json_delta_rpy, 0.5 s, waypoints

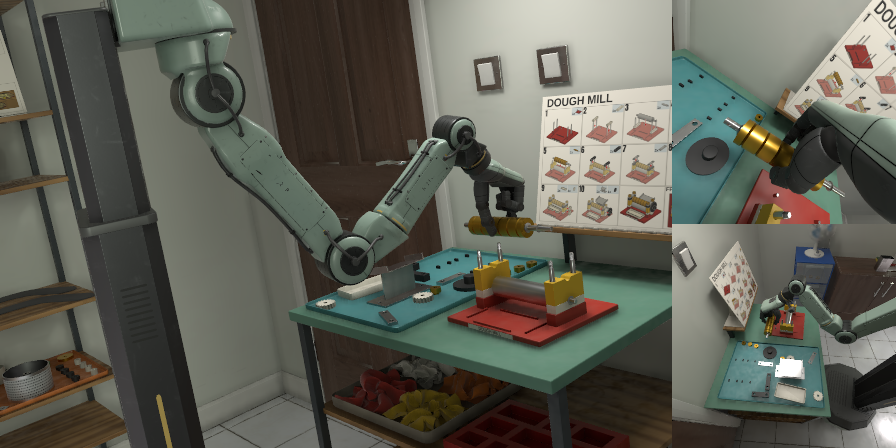R 684 64 921, 1 1 -100, 97 26 1, 22, tips 19 28 148, 20 84 149, 8 54 76, -13 51 67. Base. Camera -165 -1314 1300, 31 93 -20, 92 -35 -16

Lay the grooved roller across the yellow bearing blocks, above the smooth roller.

{"arm": {"position": {"x": -45.2, "y": -134.7, "z": 29.6}, "rotation": {"roll": 0.0, "pitch": 0.2, "yaw": -1.4}, "grip": 0.05, "thumb": {"thumb_x": 1.4, "thumb_y": 18.5, "thumb_z": -4.7}, "index": {"index_x": 2.4, "index_y": -17.9, "index_z": -4.3}, "middle": {"middle_x": 0.0, "middle_y": 0.0, "middle_z": -0.1}, "ring": {"ring_x": 0.0, "ring_y": 0.0, "ring_z": -0.1}}}
